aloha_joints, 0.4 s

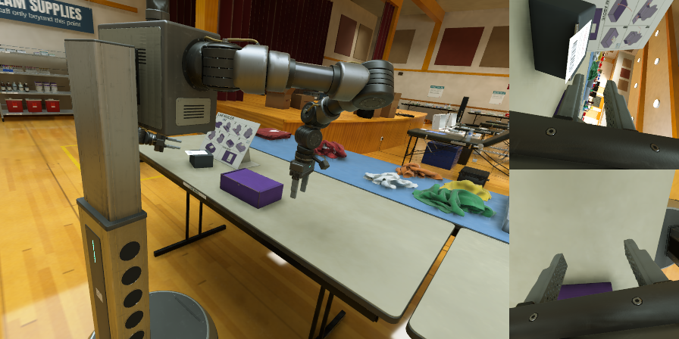R joints 93 53 -122 121 -63 -13 60, 399 -355 935, 0 0 -100, -100 -7 0, 72. L joints 21 73 -91 92 50 24 -22, 432 428 922, 79 -59 -17, 16 -7 99, 26. Torso joints 847. Base. Camera -419 -755 1319, 75 57 -33, 63 -77 11
[0.362, 1.269, -1.595, 1.602, 0.870, 0.424, -0.390, 0.24, 1.625, 0.927, -2.136, 2.112, -1.097, -0.232, 1.046, 0.66, 0.847, 0.000, 0.000, 0.000]

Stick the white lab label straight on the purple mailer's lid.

[0.342, 1.159, -1.573, 1.437, 0.878, 0.474, -0.356, 0.24, 1.624, 0.928, -2.136, 2.111, -1.096, -0.231, 1.042, 0.66, 0.847, 0.000, 0.000, 0.000]
